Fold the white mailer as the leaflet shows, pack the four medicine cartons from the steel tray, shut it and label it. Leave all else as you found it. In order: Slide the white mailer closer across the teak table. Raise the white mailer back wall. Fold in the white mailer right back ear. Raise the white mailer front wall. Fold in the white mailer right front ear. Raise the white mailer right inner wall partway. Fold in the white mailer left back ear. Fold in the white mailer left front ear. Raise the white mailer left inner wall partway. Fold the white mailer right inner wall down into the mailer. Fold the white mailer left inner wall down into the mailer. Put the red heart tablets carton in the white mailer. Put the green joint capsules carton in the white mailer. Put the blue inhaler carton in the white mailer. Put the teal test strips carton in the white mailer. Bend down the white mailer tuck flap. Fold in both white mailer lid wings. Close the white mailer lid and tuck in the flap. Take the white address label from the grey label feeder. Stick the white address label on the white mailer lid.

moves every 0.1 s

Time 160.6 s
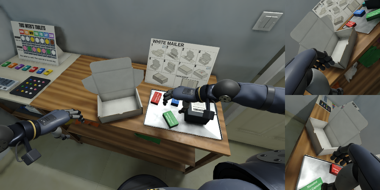C550 R534615330485598509415483550060t515509625i521584625m504584625r487585622l472587609e631556277 L430616304509598515450517415060t515491624i521416625m504416625r488416621l473413609e381604211 E486550

R498502505 L496499504499498496500 B500500500
R497505510500499500500t500498500i500502501m500503500r500502500l500502500 L492497509497496492500t500497500i500503500m500503500r500503500l500503500
R496507513 L489496515496494489500t501493500m500501500
R496508516500498500500i500502500r500502500 L488496518495492487500t500497500m500502500r500502500
R495509517 L488496519495492486500t500494500i500503500
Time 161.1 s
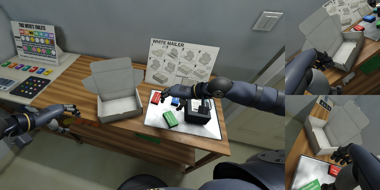C550 R532618336485598508414483548064t515507625i521586626m504587625r487587622l472589609e629564280 L425614311525596510462520409053t515486624i521419625m504418625r488418621l473416609e381605214 E486550

R494510518500498500500 L487496519495492486500t500499500m500504500r500502500l500502500
R494510518500498499500 L487495521495491486500t500495500i500503500m500501500
R495510519500498499500t500498500i500502500m500502500r500502500l500502499 L488495522495491486500t500501500i500501500m500502500r500502500
R494510521500498500500 L489496523495492486500
R493511522500498500500r500502500 L490496523495492486500t500500501i500502500m500504500r500503500l500503500
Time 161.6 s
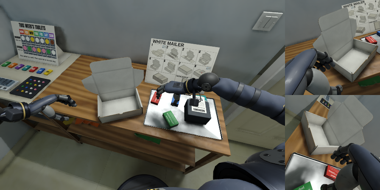C550 R529624347485599507412484545067t515506625i521588625m504588625r487588622l473588610e623577287 L420611323549587507483518403049t515485624i521422625m504420625r488420621l473418609e383607223 E486550

R493512523 L491496525494491486500t500495500i500503500m500501500
R494512523500498500500 L492497527494491486500t500498500i500502500m500502500
R494512523500497500500 L493496529495491486500t500493499i500504500m500502500
R494511522t500497500i500502500m500502500r500502500l499505498 L495496532495491486500t500499500i500502500m500504500r500503500l499503500
R494510520501499500500 L497496533495491486500t500495500i500503500m500501500
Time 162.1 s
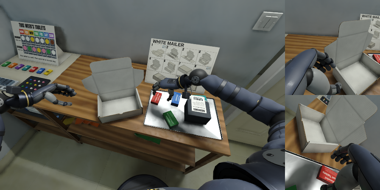C550 R525630360485599506411484542070t515504625i521589625m504589625r487590622l473588609e614586294 L417608339570571508503509400039t515479624i521426625m504425625r488424621l472422609e387610236 E486550

R494510518501498500500i500502500 L499496534495491486500t500502500i500500501m500502500l500502500
R495509517500498499500 L500497535495491486500i500500501
R495509517 L500497535495491486500t500501500i500501500m500503500r500502500l500502500
R495508517500499500500 L500497535495491486500t500495500i500503499m500501500
R496507515500498500500 L501497534496492487500t500499500i500501499m500501500
